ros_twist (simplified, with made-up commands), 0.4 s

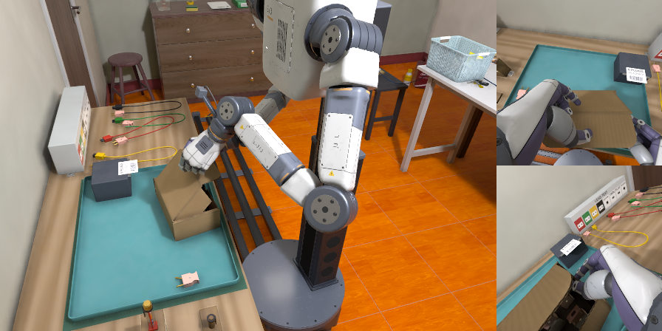R 391 -87 108, 79 44 -43, 49 -87 -1, 0, tips 16 40 125, 17 54 125, 6 45 62, -10 43 56, -22 42 51. L 378 30 191, -2 -57 -82, -89 -37 28, 31, tips 15 -15 124, 15 -79 125, 6 -43 74, -10 -40 66, -22 -39 60. Base. Camera 540 865 792, -29 -75 -59, -94 35 1

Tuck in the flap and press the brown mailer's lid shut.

right_twist: {linear: {x: 0.000, y: 0.000, z: 0.000}, angular: {x: 0.00, y: 0.00, z: 0.00}}
right_gripper: {position: 0.000}
right_thumb: {thumb_x: 0.006, thumb_y: -0.022, thumb_z: 0.008}
right_index: {index_x: -0.004, index_y: 0.019, index_z: 0.007}
right_middle: {middle_x: 0.000, middle_y: 0.000, middle_z: 0.000}
right_ring: {ring_x: 0.000, ring_y: 0.000, ring_z: 0.000}
right_little: {little_x: 0.000, little_y: 0.000, little_z: 0.000}
left_twist: {linear: {x: -0.014, y: -0.007, z: -0.034}, angular: {x: 0.01, y: -0.12, z: 0.06}}
left_gripper: {position: 0.031}
left_thumb: {thumb_x: 0.000, thumb_y: 0.000, thumb_z: 0.000}
left_index: {index_x: 0.000, index_y: 0.000, index_z: 0.000}
left_middle: {middle_x: 0.000, middle_y: 0.000, middle_z: 0.000}
left_ring: {ring_x: 0.000, ring_y: 0.000, ring_z: 0.000}
left_little: {little_x: 0.000, little_y: 0.000, little_z: 0.000}
cmd_vel: {linear: {x: 0.000, y: 0.000}, angular: {z: 0.000}}
